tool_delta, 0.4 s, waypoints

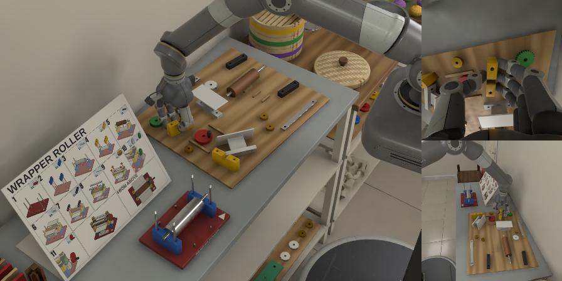R -121 1342 1393, 0 100 0, -57 0 82, 14, tips 0 -20 175, 30 17 178, 0 17 178, -30 17 178. Base. Camera 1397, -1 71 70, 100 2 0

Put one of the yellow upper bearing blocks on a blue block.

R517477435500500510486t500522490i500487495m500488495r500487495 B500500500
